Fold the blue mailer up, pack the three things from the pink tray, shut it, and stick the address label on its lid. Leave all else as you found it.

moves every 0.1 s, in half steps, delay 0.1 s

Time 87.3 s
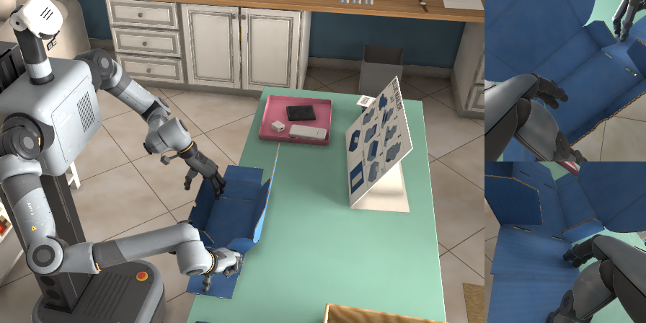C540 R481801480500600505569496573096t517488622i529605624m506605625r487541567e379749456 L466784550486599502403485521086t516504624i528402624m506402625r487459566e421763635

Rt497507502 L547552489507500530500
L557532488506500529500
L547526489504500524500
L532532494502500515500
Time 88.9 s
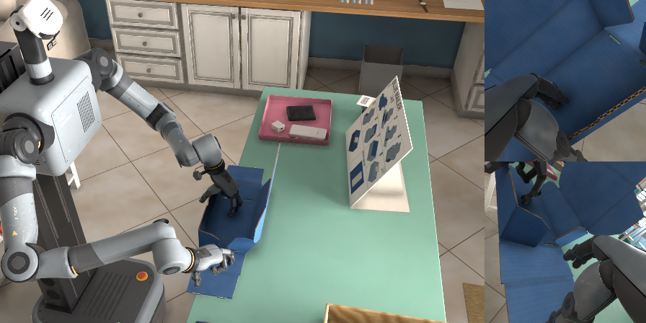C540 R473792478513598512581482556094t514494624i529605624m506604625r487541567e365750453 L477796547464593506409463519084t517506624i528407626m506405624r487459566e426761624

R423476476524552465500t502496499 Lt500496501i501487497
R416504484520544463500e338538577 Li501486497m500490500
R410536490514536462500e349530597 Lt500495500
R416564495508526465500e373500577 Li502485496m500489500
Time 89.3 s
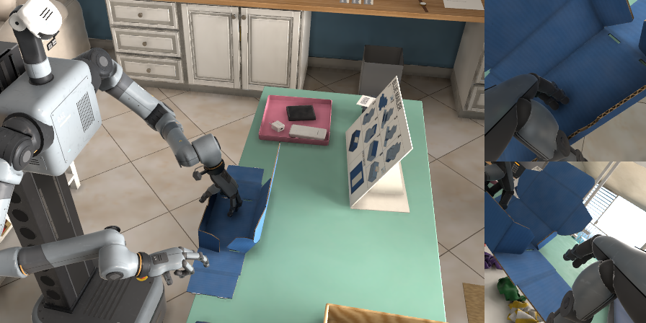C540 R455789474544588516585453522096t517489623i529605624m506605625r487541567e330757461 L477796547464593507409463518084t517505624i528406626m506404624r487459566e427761624

R425580501501518468500e408462523 Lt500497500
R435590507499512471500 Li502484495
R442598507499512471500 Lt500500501i502483495m500489500
R471606506502510471500 Lt500501500m500488500
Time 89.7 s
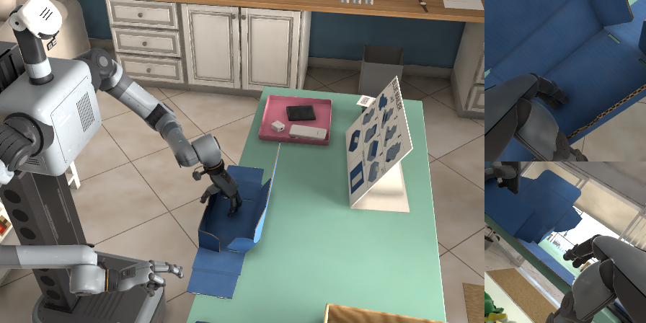C540 R439804475566574509573433512096t517489623i529605624m506605625r487541567e310750466 L477796547464593507409463518081t517502624i528405625m506404624r487459566e427761624

R506608513504504470500 Li502484495
R538584514503500476500 Li502484495
R557554507502500485500 Lt500501500m500488500
R560520497501500494500 Lm500487500
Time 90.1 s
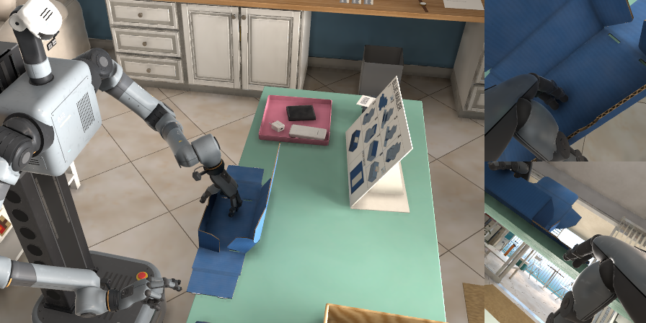C540 R441822478580559508558419509096t517489623i529605624m506605625r487541567e323753461 L477796547464593507409464518084t517503624i528402624m506404624r487459566e427761624

R555490491
R537460490 Li502485496m500486500
R517436492
R507426497502494501500m500500499 Lm500485500
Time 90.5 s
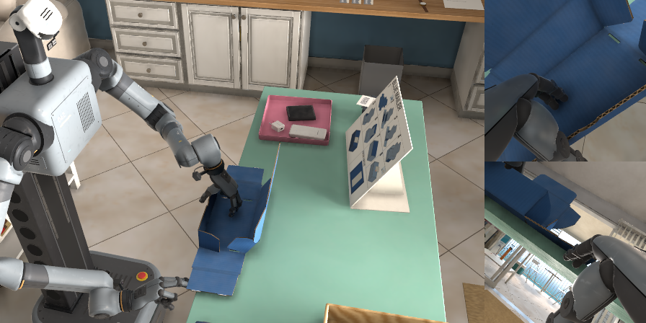C540 R450817476581558508557418509096t517489623i529605624m506605625r487541567e330757461 L477796547464593507409464518086t517505624i528402624m506403624r487459566e427761624

R509424505502486501500 Li501486496
R516426512502482501500
R522428518502478504500m500502500 Lt501498501i501489497
R529432525506470509500 Li501491497m500486500
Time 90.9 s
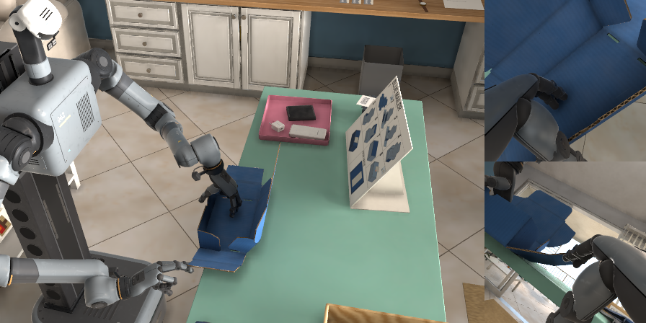C540 R451800478580558517556419513096t517489623i529602625m506605624r487541567e325749456 L477796547465593507408464518090t517507623i529398624m506402624r487459566e427761624

R536434529509466515500i500503499 Li501493498
R539440536514466523500 Lt500496501i500499500m500496501
R539446543520466529500i500503499m500499500 Lt500492501i500505501m500502500r500500499
R543454548526472535500i500503499 Lt500487502i499508502m500505500r500500497
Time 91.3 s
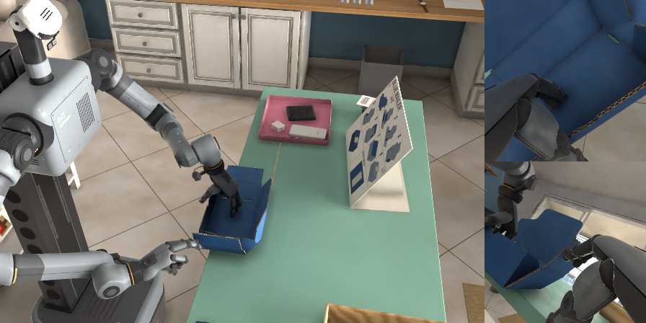C540 R455787485568564537561423520096t517489623i529603624m506606625r487541567e334735444 L477796547465593507408464518088t517505624i529398625m506403625r487459566e427761624

R545462549529480537500 Lt500485502i499509502m500506500
R533478534521488527500 Lt500489502i500507502m500504500r500500497
Lt500493501i500505501m500499500r500500497
R507504500502498504500 Lt499497501i500504501m500497500
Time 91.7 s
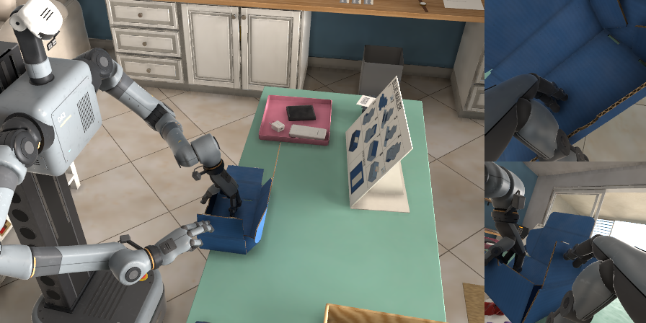C540 R462779495545568558574435518096t517489623i529606624m506605624r487541567e349724438 L478796547466594506408465519081t517501625i529399625m506409625r487459563e426761624

Lt499498501i500503501m500496500r500500497
Lt500499500r500499498
R510504499502502501500i500499500 Lt500494501m500499500
R531510503514514508500 Lt500488502i500506501m500502500
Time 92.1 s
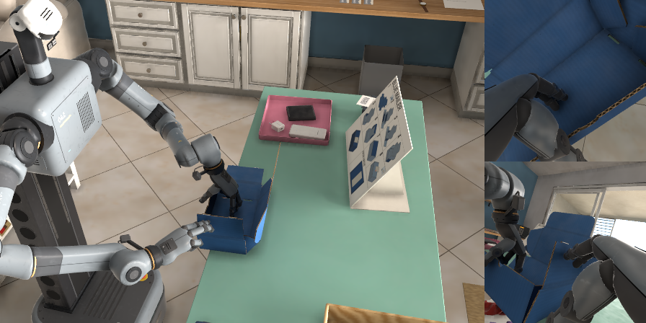C540 R462779495544568559574436518096t517489623i529606624m506605624r487541567e350723438 L478796547465594506408465519087t517506624i529399625m506405625r487459559e426761624

R557516507526528518500 Lt500485502i500507501m500504500r500499499
R567520509531532522500 Lt500487502r500499498
R566518507531532522500 Lt500492501i500506501m500501500
R560522502531530526500i500499501e483654619 Lt500496501i500504501m500498500
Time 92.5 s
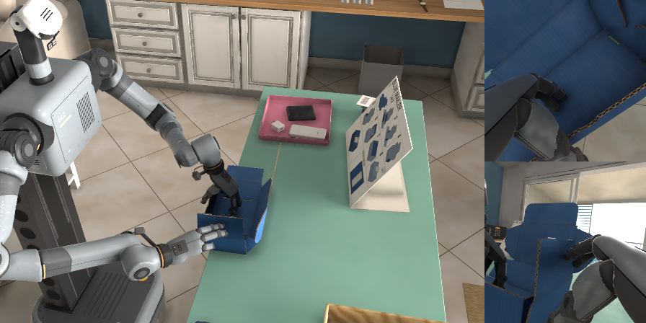C540 R471780497548562562581442496096t517489623i529605624m506605624r487541567e349739444 L478796547466594506408465518081t517501624i529399625m506409625r487458558e426761624

R552528492530528535500e504616613 Lt500498501i500503501m500496500
R546530490530522542500i500499500e523578589 Lt500499500r500500501
R538530488529516548500e537542555 Lt500498500i500502500r500501502
R541528487526508546500e551512520 Lt500494501i500503501
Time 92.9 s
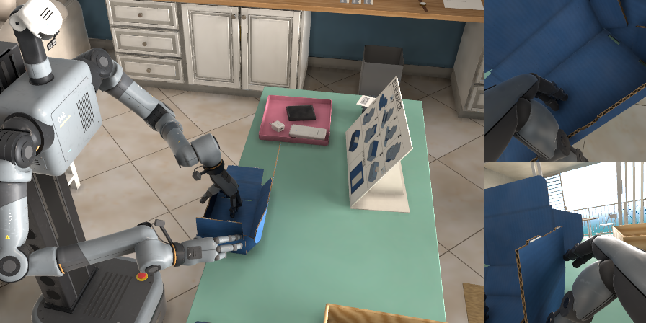C540 R482785497544558568590472467096t516489622i529604624m506605625r487541567e350764465 L478796547465594506408465519086t517504624i529399625m506405625r487458558e426761624

R558524486520502536500i500501500e572490497 Lt500494501i500504501m500501500
R575518485516496524500e588480491 Lt500495501i500502501m500500499
R588510486511494513500 Lt499497501m500499500
R580510493506484509500t502501500 Lt499498501
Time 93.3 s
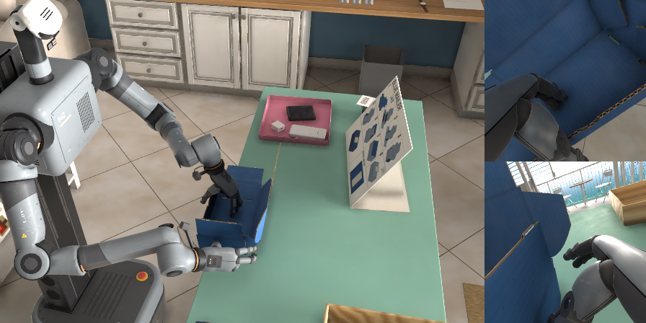C540 R491789495531557576593497465096t516488622i529605624m506605625r487541567e365763466 L478796547466594506408465519084t517503624i528400625m506406625r487459559e426761624

R553508509504464505500t502501501 Lt500498500i500501500r500500501
R530506521502450504500 Lt500493501i500503500m500501500
R516504528503446502500 Lt500488502i500505501m500503500
R501502529504454500500t502502501 Lr500499498
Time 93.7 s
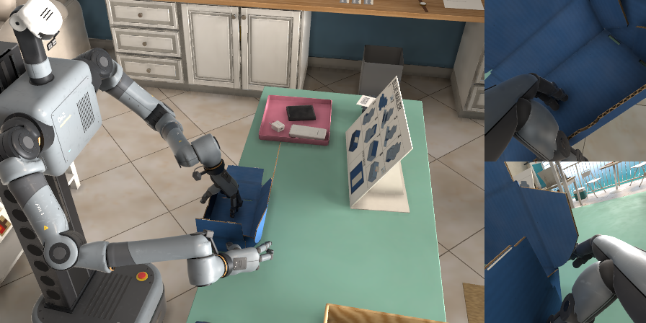C540 R502789497504554584600502493096t516488622i529605624m506605625r487541567e385754466 L478796547466594506408465519085t517504624i528400625m506405625r487459560e426761624

R480502525503472502500 Lt500493501i500504501m500501500
R466506517502492504500 Lt500496501i500503501m500498500
R458508512503502507500 Lt500498500i500502500m500497500
R458506512503506507500 Lt500499500i500501500r500501501
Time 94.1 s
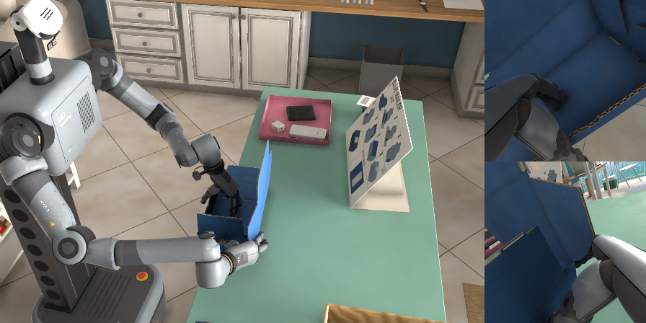C540 R496789502490552585599503511096t517489623i529605624m506605625r487541567e391752468 L478796547466594506408465519084t517503624i528400625m506406625r487458558e426761624

R458506512504508505500t502500500 Lt500499500m500498500r500501503
R465508511502506504500i500498501 Lt500499500r500501503
Ri500496502 Lt500499501r500501503
Ri499494502 Lt500499501i500499500m500498500r500501503
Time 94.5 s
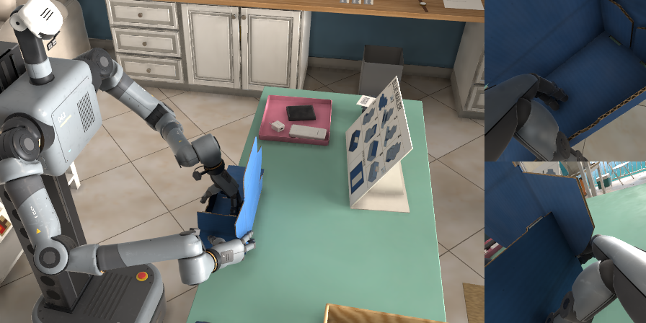C540 R487788504492550586600505506096t517490623i529610622m506605624r487541567e379756464 L478796547466594506408465519086t517505623i528401625m506405625r487459561e426761624

Ri499492503
Rt501500500i499492503 Lt500493501i500501500m500499500
R501508503i499491503 Lt500488502i500503500m500502500r500499499
Lt500486502i500505501m500504500r500500497
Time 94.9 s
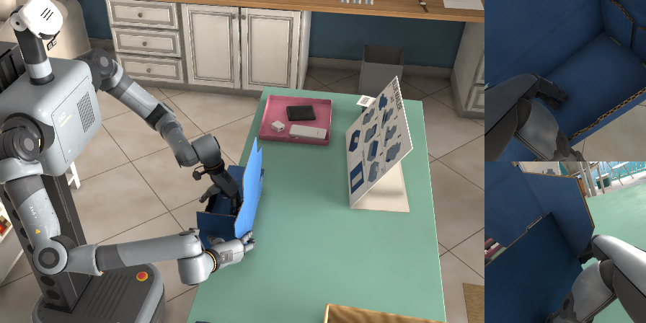C540 R487788504492550586600505506096t518489622i529609622m506605624r487541567e379757464 L478796547465594506408465519088t516507623i528401625m506405625r487460563e426761624

R502504504504502512500i499490503 Lt501490502i500503501m500502500r500500497
R508496502510502534500t500500499i499491503 Lt501494502i500502501m500499500r500500497
R513492501514504551500 Lt500497501i500501500r500499498
R519490500514506558500i499492502 Lt500498501m500497500
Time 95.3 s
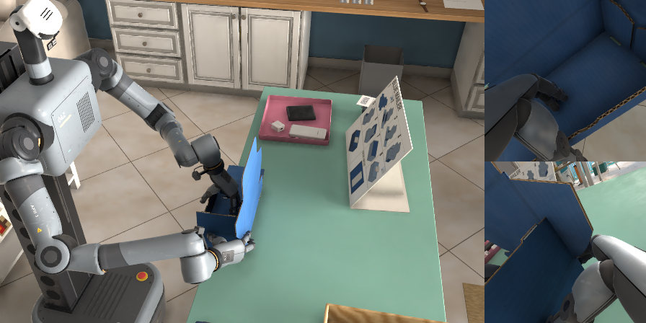C540 R488787504486544589598520506096t517488622i529604624m506606624r487541567e381755463 L478796547466594506408465519086t516505624i528400625m506406625r487459560e426761625

R521490501512512557500t501502500 Lt501495501m500499500r500500501
R519490507510522548500t502504501 Lr500500501
R514496516506534532500t502505502i500499500 Lt501491502i500503501m500501500
R505506526501546506500t503506502i500501500 Li500502501r500499499
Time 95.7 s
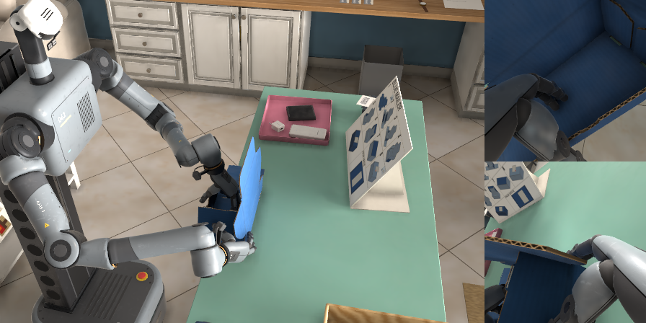C540 R490783505484530594585553498096t516489621i528598626m506607624r487541567e388750463 L478796547465594506408465519087t517506623i528400625m506405625r487459560e426761624

R496514530494546482500t503505502i500503499m500497501 Lt500494501m500499500
R491520530485534467500i500505499 Lm500499500
R492522521474526465500m500496501
R492518505469530474500t499502500i500503499m500496501
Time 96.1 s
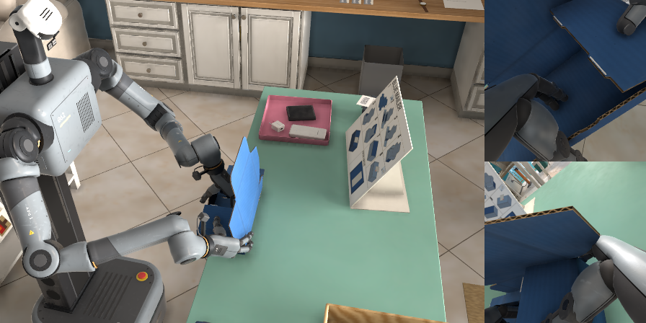C540 R490785510515537592587539470096t520493623i529604624m506606625r487541567e373756461 L478796547465594506408465519086t516505624i528401625m506405625r487458559e426761624

R490508494468536483500t498501500
R484498488468544487500t497502500 Lt501496501i500500499r500501501
R486496489473542490500t495503500i500497501 Lt501496501i500499500m500499500r500501502
R494500494484524495500t494503500 Lt501497501
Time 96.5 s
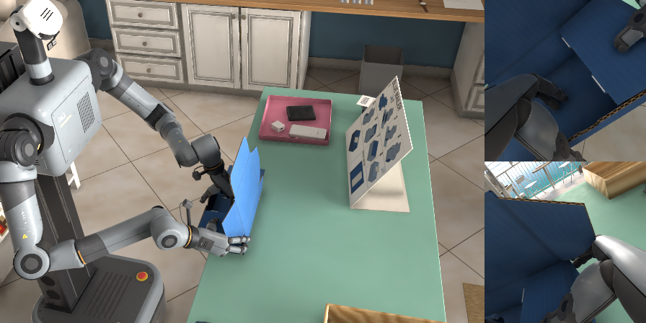C540 R487785507542552574579520441096t522492623i529605624m506604625r487541567e361765469 L478796547466594506408465519087t516506623i528401625m506405625r487458560e426761625

Rt493502500m500501500 Lm500499500r500500502
Rt492503500m500502499 Lr500500502
R506510499497502498500 Lt501493502i500501500m500501500
Rt491504500 Lt501491502i500502500m500502500r500500499
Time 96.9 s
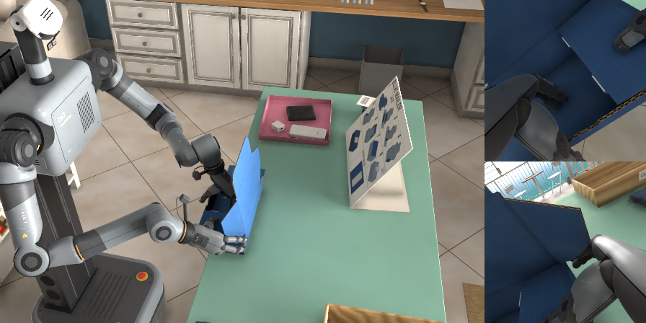C540 R487785506547554570575517436096t521492622i529604624m506604625r487541567e358769474 L478796547465594506408465519088t516507623i528402626m506404625r487459562e426761624

Rt491504500 Lt501489502r500500497
Rt490504500
Ri500501500 Lt500492501r500499497
Rt489504500 Lt500495501i500502500m500499500
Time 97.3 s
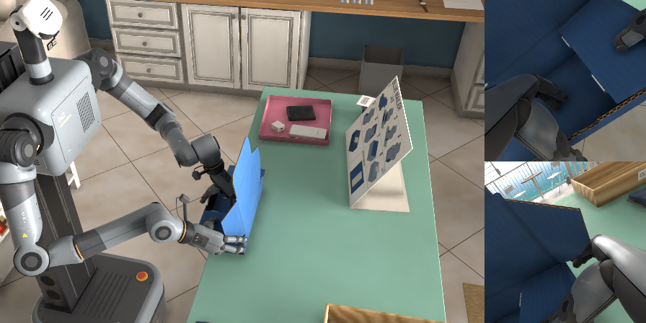C540 R487785506548554570574517436096t520492622i529604624m506605624r487541567e358769475 L478796547465594505408465519084t517504624i528400625m506406625r487459560e426761625

R506512499 Lt500498501i500501500m500498500
Rt489504500 Lt500499501r500500501
Lt501498501m500498500r500501503
Rt489504500 Lt501495501m500499500
Lt501491502i500502501m500501500
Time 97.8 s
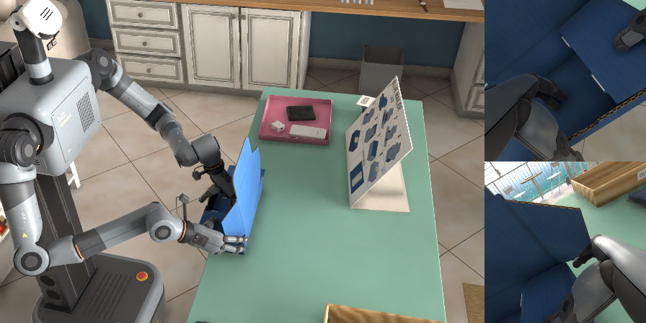C540 R487784507548553570574518435096t519493623i529605624m506605624r487541567e358770475 L478796547465594506408465519090t516508623i528400625m506404625r487458560e426761624

Rt488504499 Lt501490502i500503501r500500499
hold
Lr500499498
Lt500494501i500502500
hold
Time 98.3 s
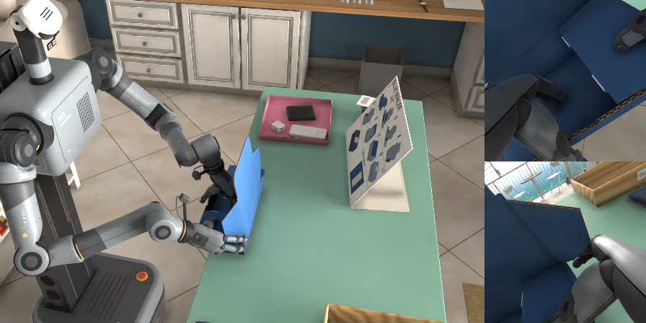C540 R487784507548553570574518435096t518493622i529605624m506605624r487541567e358770475 L478796547465594505408465519086t516505624i528400625m506405625r487458559e426761624

Rt488504500i500499500 Lt500495501
Rt488504500 Lt501497501i500501501m500499500r500501501
Lt501498501m500498500r500501502
Lr500501503
Ri500499500 Lt500496501m500499500
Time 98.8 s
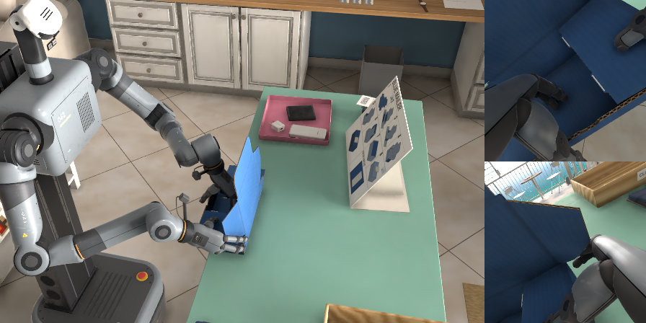C540 R487784507548553570574518435095t518493623i529604624m506605624r487541567e358770475 L478796547465594505408465519087t516506623i528401626m506405625r487459560e426761624

Ri500498501 Lt500490502i500502500m500502500r500500501
Ri500499500 Lt501486502i500504500m500504500r500499498
Rt488503499i500498500 Lt501486502i500505501
Lt501489502i500505501m500502500r500500497
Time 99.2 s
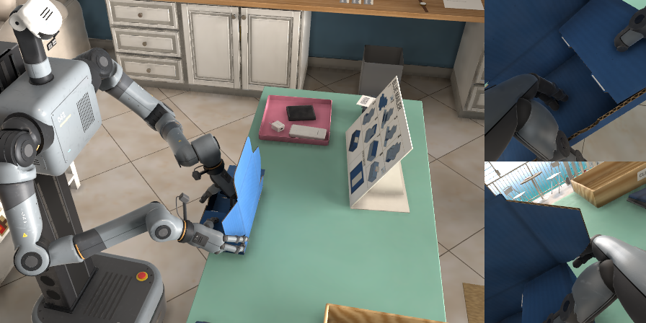C540 R487784507548553570574518435095t518493623i529604624m506605624r487541567e358770475 L478796547465594506408465519085t516505624i528400625m506406625r487459561e426761624

Ri500498500 Lt500495501i500504501m500499500r500499497
Ri500497501 Lt500498500i500502500m500497500
Ri499495502 Lt500498500r500500501
Ri499494502 Lt500499500i500501500m500497500
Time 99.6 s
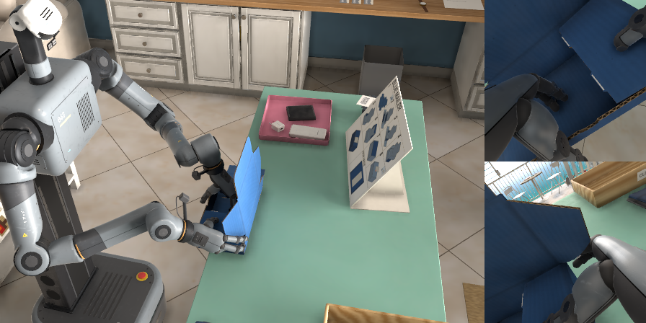C540 R487784507548553570574517435094t517493623i529602624m506605624r487541567e358770475 L478796547466594505408465519084t517503624i528400625m506407625r486457557e426761624

Rt488503499i499493502 Lt500499501r500501503
Ri499492502 Lt500499501i500499500m500498500r500501503
Ri499492502 Lr500501503
Ri499491502 Lt501497501r500501503
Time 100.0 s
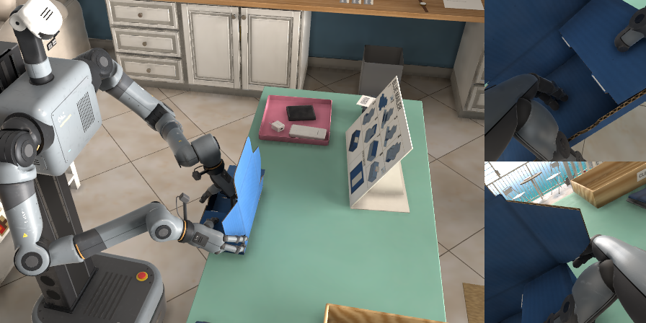C540 R487784507549553569574517435094t517493623i528600625m506605624r487541567e358770475 L478796547465594506408465519089t516507623i528401625m506405625r487459561e426761624

Ri499490502 Lt501494501i500501500m500500501
Lt501492502i500502501m500501500r500500499
Ri499490502 Lt501491502r500499498
Lt500493502r500500497
